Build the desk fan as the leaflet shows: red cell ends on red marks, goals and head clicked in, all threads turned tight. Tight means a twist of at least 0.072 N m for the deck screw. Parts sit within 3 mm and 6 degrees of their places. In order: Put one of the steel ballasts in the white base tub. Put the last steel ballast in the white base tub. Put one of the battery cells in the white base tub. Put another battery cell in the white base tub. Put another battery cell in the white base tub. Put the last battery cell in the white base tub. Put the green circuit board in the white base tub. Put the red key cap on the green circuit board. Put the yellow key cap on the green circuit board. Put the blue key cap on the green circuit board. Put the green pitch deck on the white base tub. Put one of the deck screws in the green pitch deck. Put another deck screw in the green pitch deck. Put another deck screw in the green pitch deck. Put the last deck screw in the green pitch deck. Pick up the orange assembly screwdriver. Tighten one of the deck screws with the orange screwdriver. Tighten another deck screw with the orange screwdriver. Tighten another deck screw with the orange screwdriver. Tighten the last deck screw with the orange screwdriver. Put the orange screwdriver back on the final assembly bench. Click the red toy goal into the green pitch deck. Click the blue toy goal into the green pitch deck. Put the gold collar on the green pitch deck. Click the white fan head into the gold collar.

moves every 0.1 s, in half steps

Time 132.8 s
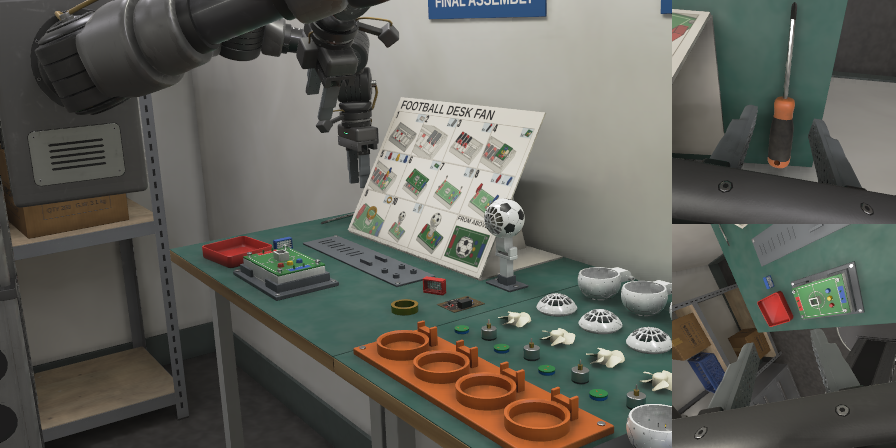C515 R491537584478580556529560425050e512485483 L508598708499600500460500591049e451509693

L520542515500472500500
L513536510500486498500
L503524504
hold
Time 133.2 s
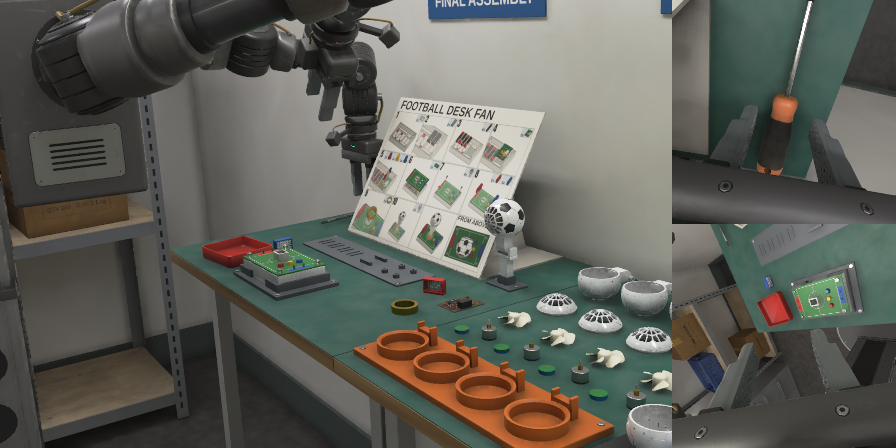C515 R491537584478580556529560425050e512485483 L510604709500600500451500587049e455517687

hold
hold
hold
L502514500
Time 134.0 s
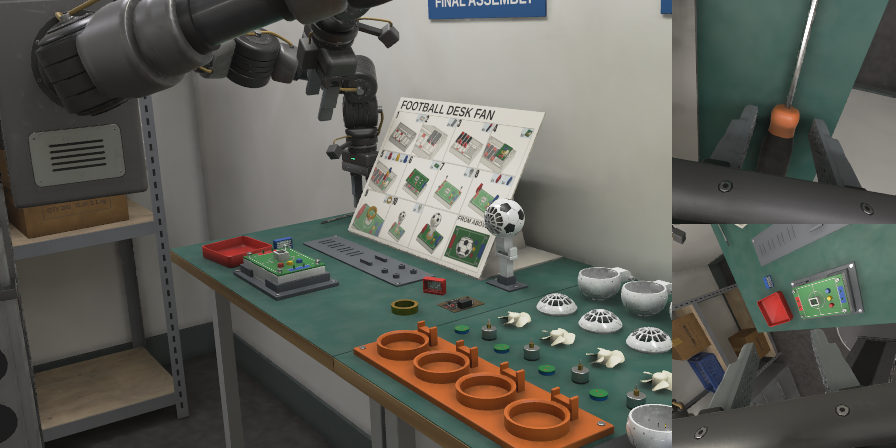C515 R491537584478580556529560425050e512485483 L510612709500600500451500587049e456522685

L500524500500500500466e505520491
L502510500e503508494
Le500502498
hold
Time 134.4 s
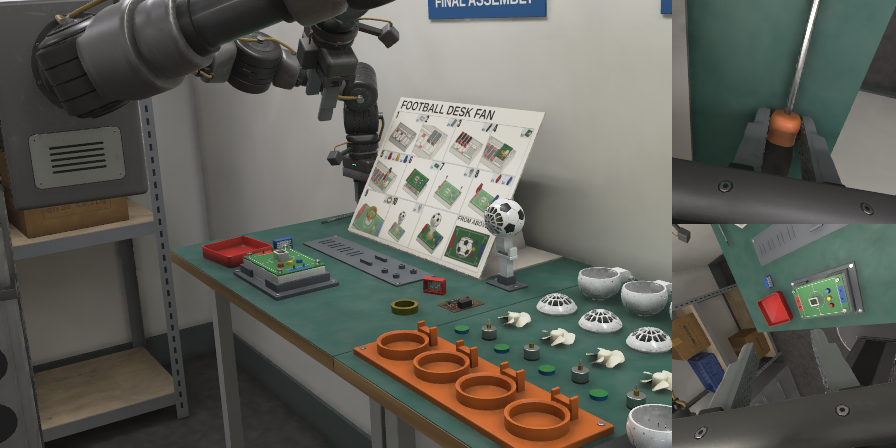C515 R491537584478580556529560425050e512486483 L510614709500600500451500587027e457525683

hold
hold
L498496500
L498484500
L494470499
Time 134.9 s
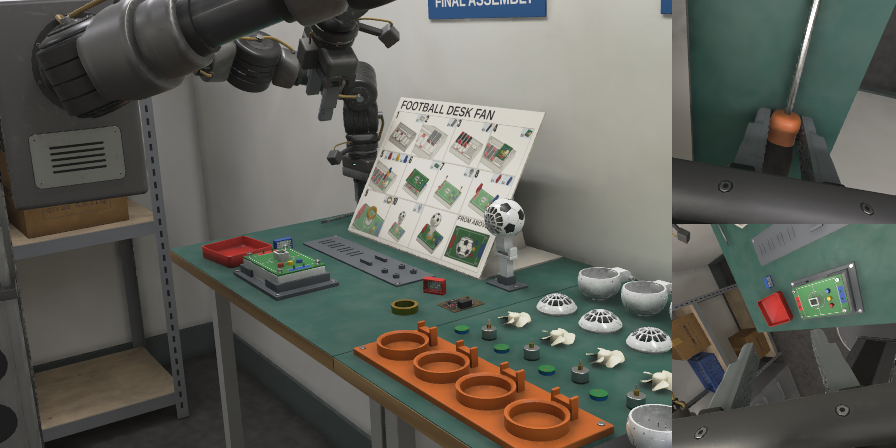C515 R491537584478580556529560425050e512486483 L510613709500600500451500587026e457524685

L476454495500502500500
L455442488502506498500
L440438484503516492500
L432446477504524488500
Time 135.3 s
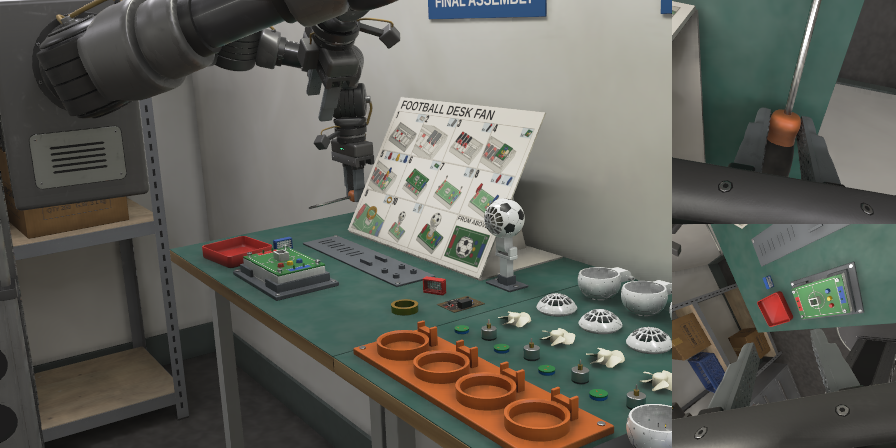C515 R491537584478580556529560425050e512486483 L503603707502600502455499589026e444513700

L429452471504532486500
L430452461504540482500
L434450449505546478500
L440454434503548476500
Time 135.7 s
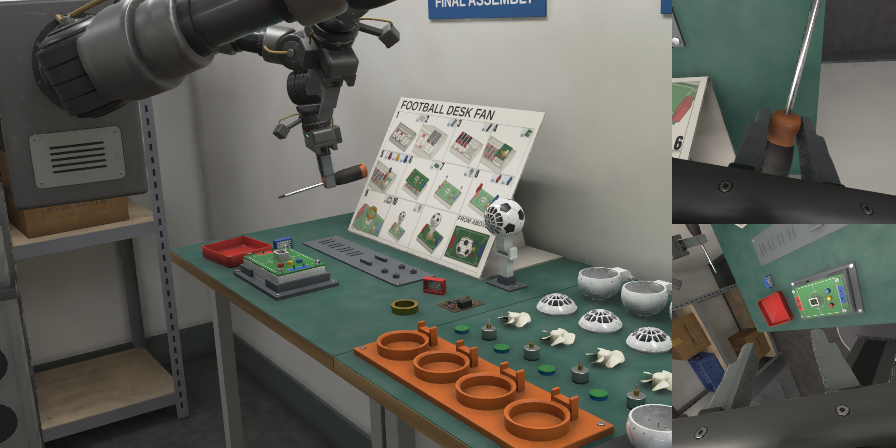C515 R491537584478580556529560425050e512486483 L490593700516599503480500598026e424507716

L454456417501550476500
L470462403499550476500
L485468395497550475500
L498474391495550477500
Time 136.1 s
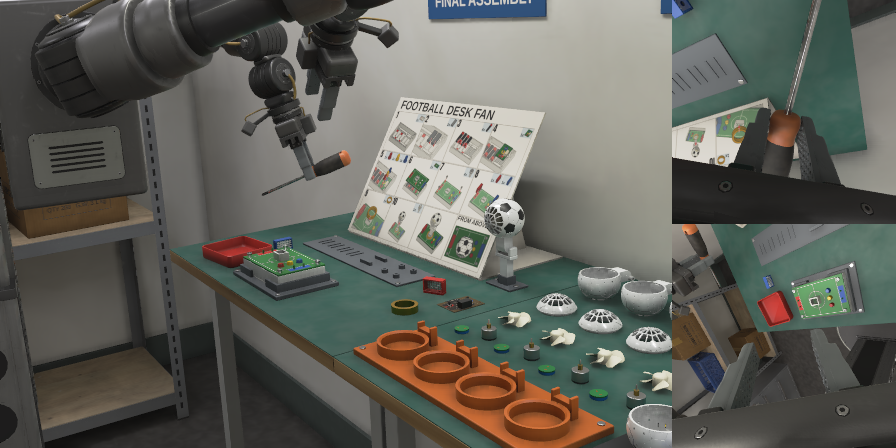C515 R491537584478580556529560425050e512486483 L483585682533594496514500599026e413506721

L504478392493550477500
L506478388491550477500
L504478388489548476500
L505476386487550478500
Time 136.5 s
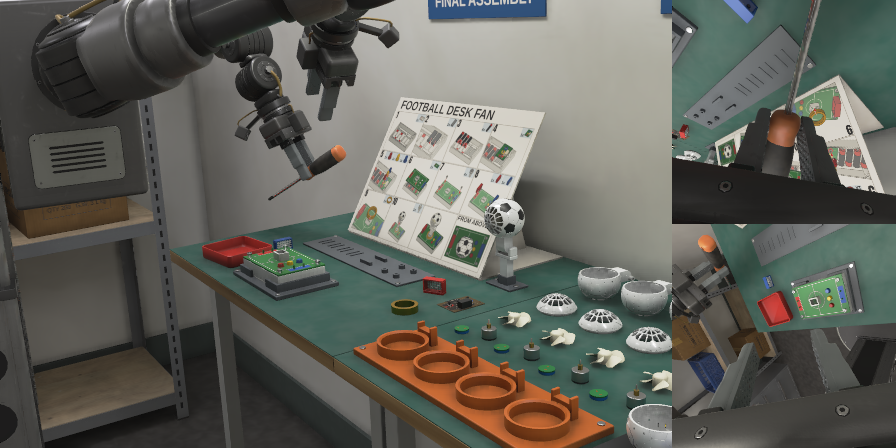C515 R491537584478580556529560425050e512486483 L483581660543588478546500589026e413509720

L505478386484550480500
L504478388484550482500
L503476385482550482500e528522487
L500476387480550483500e532524484
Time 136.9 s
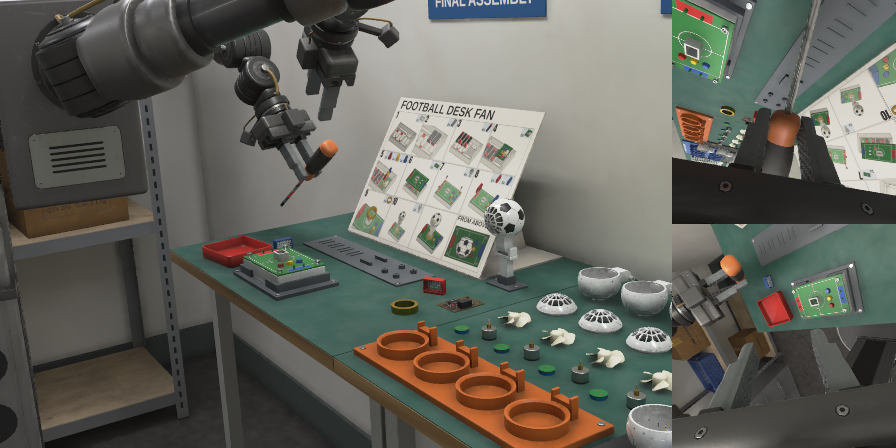C515 R491537584478580556529560425050e512486483 L484577641543580458570500571026e418514719

L498476387478548485500e539526479
L498476389479544487500e548522474
R499504504 L499476397483536490500
R494516511 L499482411489524494500
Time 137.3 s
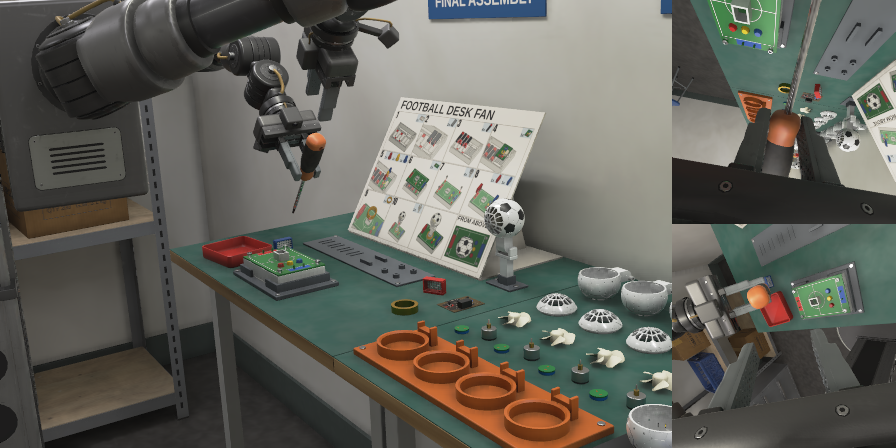C515 R491537585478580556529560425050e512486483 L484571616532567433590500543026e427518714

R491530521 L501484428492514497500
R486544530 L500490450496506499500
R485546534 L500494472
R488538527 L500498488
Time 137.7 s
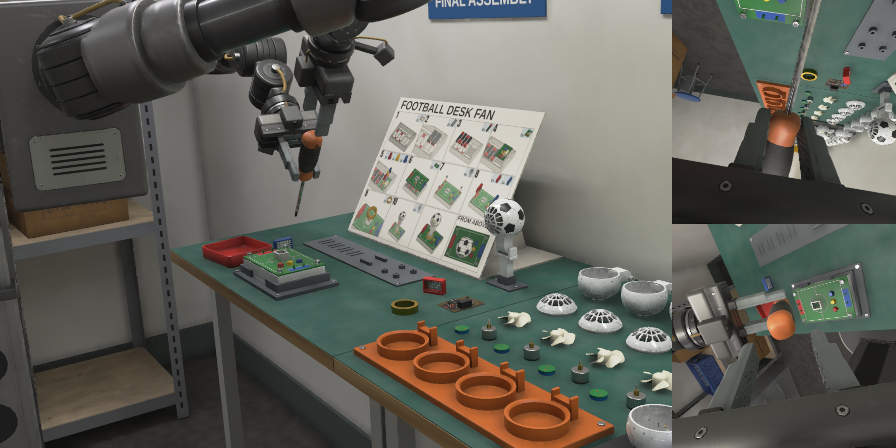C515 R489545590478580556529560425050e515490490 L484569604528565429593500537026e435519708

R494524517e507506521
R497510508
R498502502
hold
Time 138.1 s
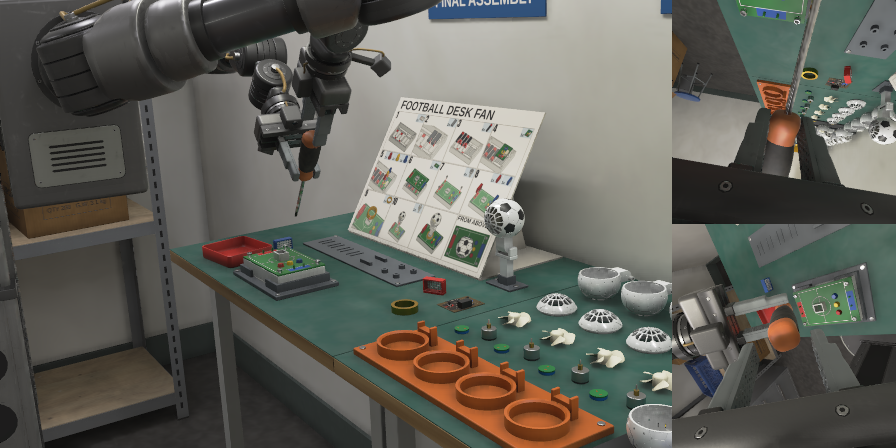C515 R488548592478580556529560425050e516491493 L484569604528565429593500537026e435519708

hold
R499510508
R494524515
R491538525
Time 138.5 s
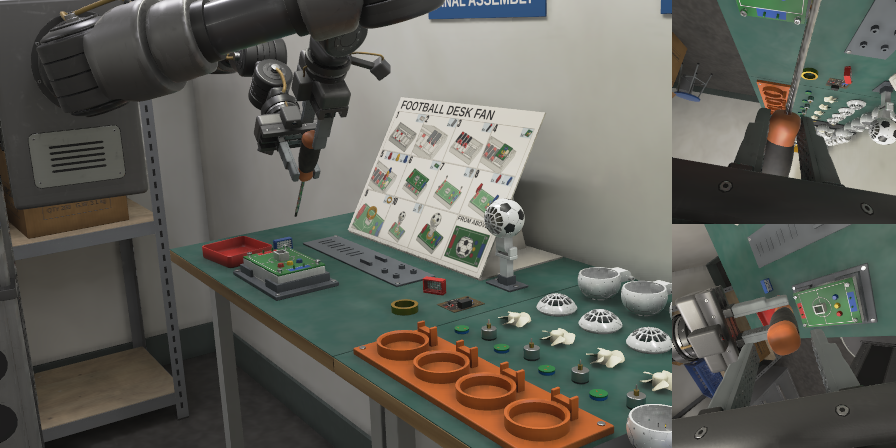C515 R488550594478580556529560425050e517492494 L484569604528565429593500537026e435519708

R488544531500498500500
R488544531
R488538527
R491528519
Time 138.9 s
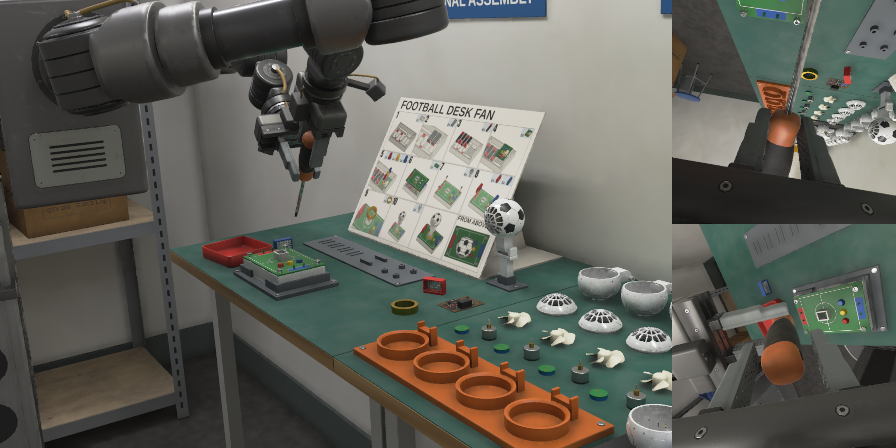C515 R485559600477580555530560426050e519498502 L484569604528565429593500537026e435519708

R494520513
hold
hold
hold
R498498500500500500492
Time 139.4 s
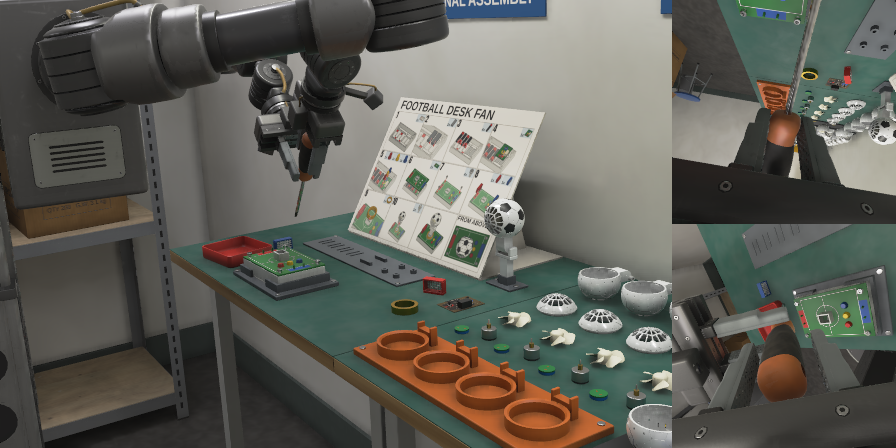C515 R485561601477580556530560426050e519500504 L484569604528565429593500537026e435519708

hold
R500500500
hold
R500500500
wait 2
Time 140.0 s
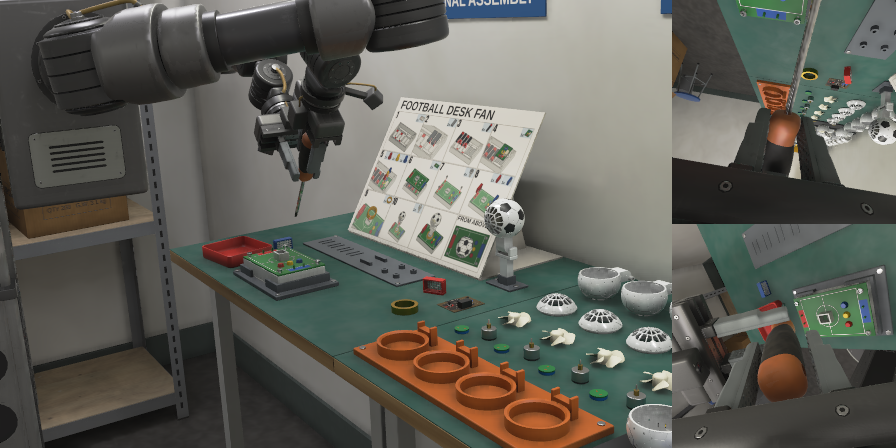C515 R485561601477580555530560426042e519500504 L484569604528565429593500537026e435519708

R500500500500500500492
hold
R500500500500500500492
hold
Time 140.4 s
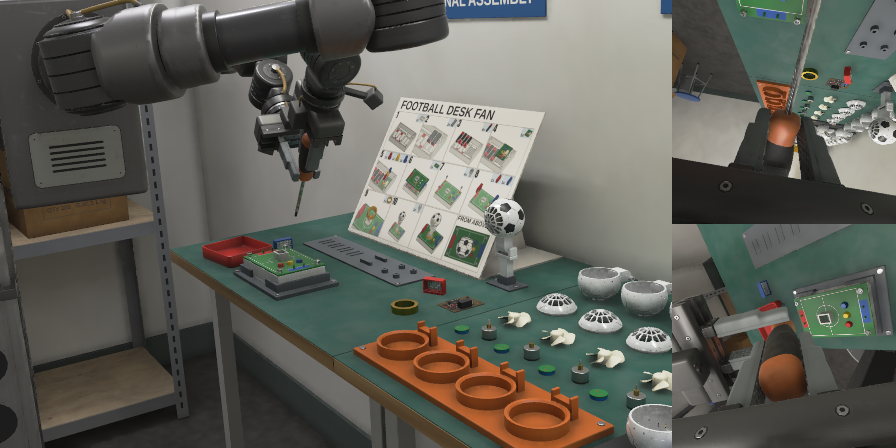C515 R485561601477580556530560426029e519500504 L484569604528565429593500537026e435519708

R500500500500500500492
hold
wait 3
L498498500500502500522
hold
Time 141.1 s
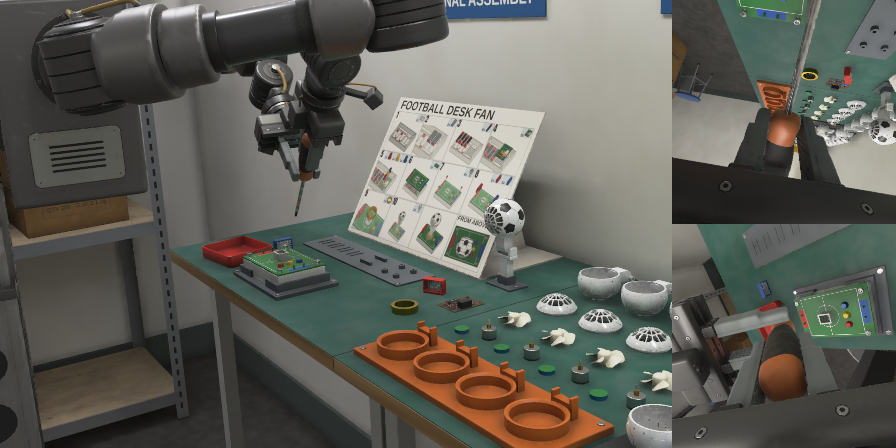C515 R485561601477580556529560426029e519500504 L484569604528565429593500537032e435519708

hold
L500500500
hold
hold
L497496506
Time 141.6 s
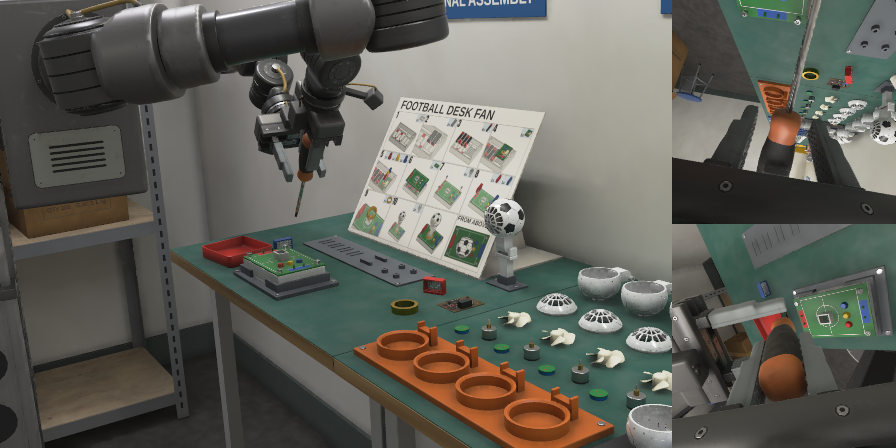C515 R485562601477580555530560426029e519500504 L484569604528565429593500536048e435519708

L494486515
L488470533
L479452552
L471446571502500500500
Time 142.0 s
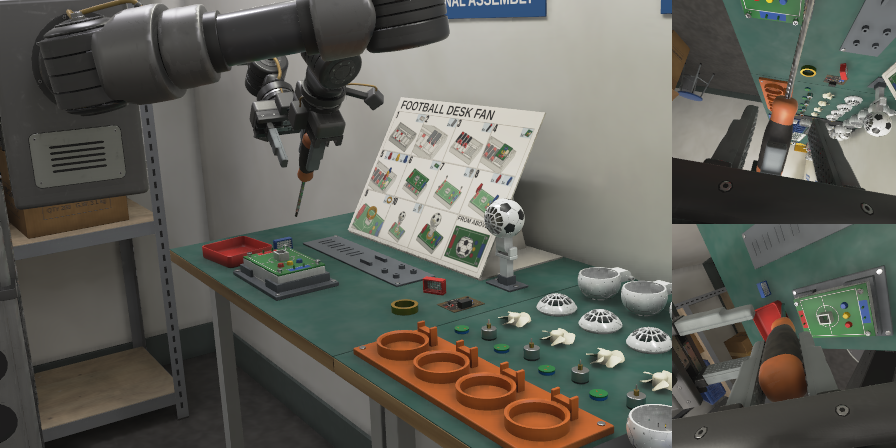C515 R485562601477580555530560426029e519500504 L481562612528565429593500536048e429515712

L463458586510500503500
R492498503500498500500 L460480592519500507500
R483498506498492500500 L458504593529500512500e451448518
R475498509496476498500 L460522592536500515500e471450508
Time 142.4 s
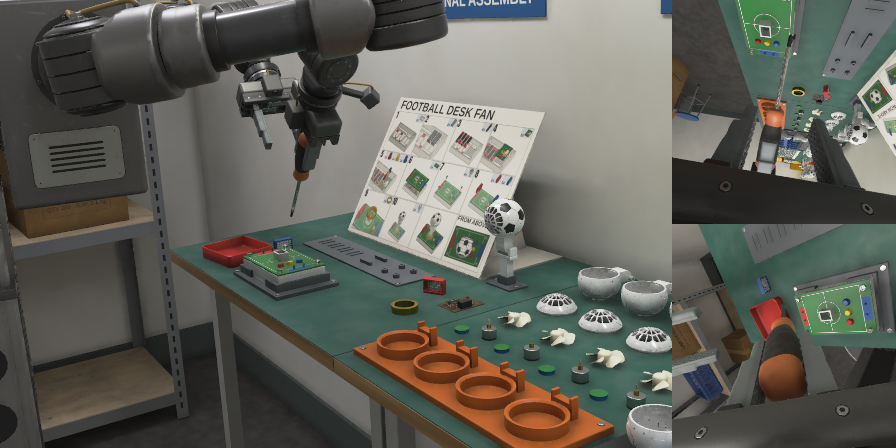C515 R483561602475581554533559426029e519500506 L473559630524576439593500537048e416506719

R469498508493454495500 L460534588540500517500e488454500
R467498508489436493500 L461540586544500518500
R467500506487422488500 L463542584546500520500
R469498504490416487500e480448594 L463542584546500520500
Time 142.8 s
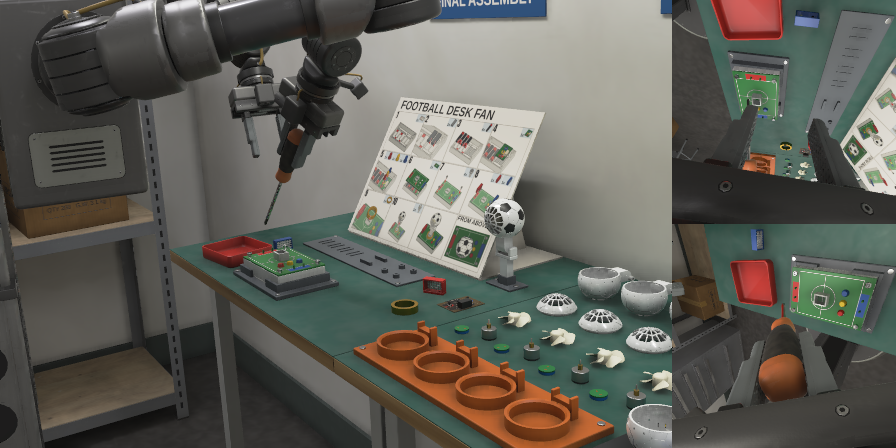C515 R476561604460586532567551446029e519495518 L465567647514592464593500537048e415498719

R472498500490414485500e471440599 L463540584546500518500e525466481
R474498501492414483500e463438602 L461542586544502518500e521456480
R473498503496414481500e454440603 L460540588540500515500e513444479
R477498505498414482500e447440598 L461538582533500512500e506448483
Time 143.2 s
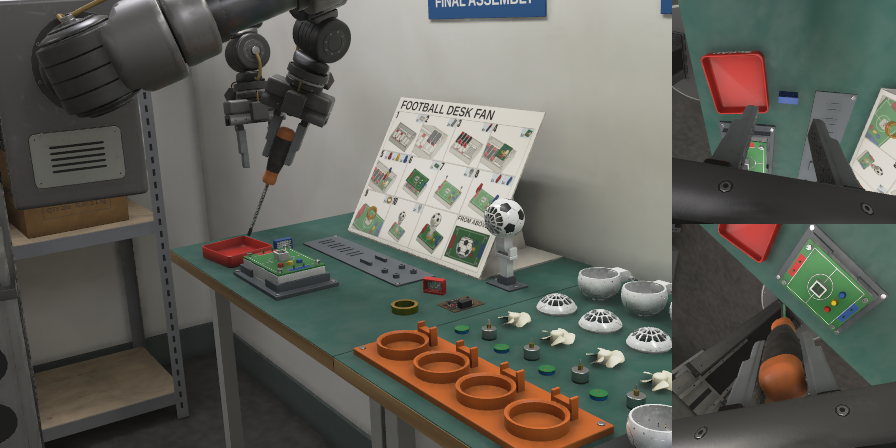C515 R471561604460592503591540492029e512483538 L458575664504600491593500537048e418490716

R479498505500414482500e440440591 L466532572525500509500e495472495
R479498507504414482500 L472526557515500506500e487500506
R481498508506412483500 L481518540e483508510
R483498510508412483500 L489510523
